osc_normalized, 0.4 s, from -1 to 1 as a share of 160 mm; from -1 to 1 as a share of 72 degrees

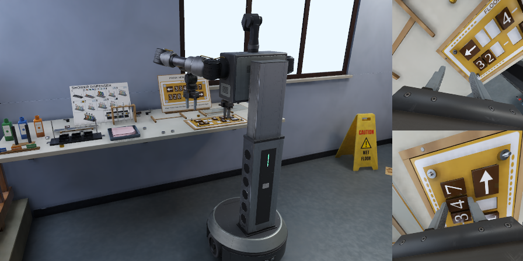R 433 -49 25, 0 0 -100, -100 2 0, 47. L 441 240 122, 0 0 -100, -84 -54 0, 57. Base. Camera -1374 947 646, 87 -36 -34, -38 -92 -1

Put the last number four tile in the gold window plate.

[-0.004, 0.001, -0.002, 0.000, -0.002, 0.001, -0.12, 0.000, 0.000, 0.000, 0.000, 0.000, 0.000, -0.03, 0.000, 0.000, 0.000]
